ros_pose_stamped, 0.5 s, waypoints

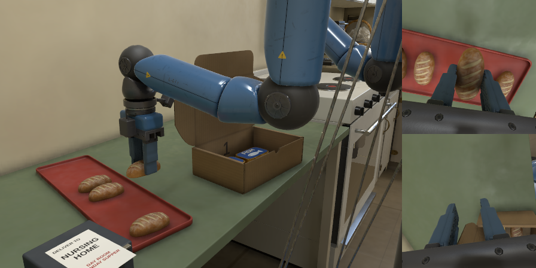R 407 -294 992, 24 -6 -97, -97 -1 -24, 36. L 392 292 877, 1 0 -100, -100 0 -1, 39. Base. Camera -216 702 1172, 69 -66 -30, -70 -71 -2
right_pose: {position: {x: 0.4069, y: -0.2937, z: 0.9923}, orientation: {x: -0.704, y: 0.699, z: -0.107, w: 0.065}}
right_gripper: {position: 0.0363}
left_pose: {position: {x: 0.3917, y: 0.2916, z: 0.8770}, orientation: {x: -0.706, y: 0.708, z: -0.001, w: 0.004}}
left_gripper: {position: 0.0385}
base: {forward: 0.0000, left: 0.0000, turn_left: 0.000}

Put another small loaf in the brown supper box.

right_pose: {position: {x: 0.4068, y: -0.2937, z: 0.9924}, orientation: {x: -0.704, y: 0.699, z: -0.107, w: 0.065}}
left_pose: {position: {x: 0.3312, y: 0.1143, z: 0.8968}, orientation: {x: -0.709, y: 0.705, z: 0.000, w: 0.000}}
left_gripper: {position: 0.0364}
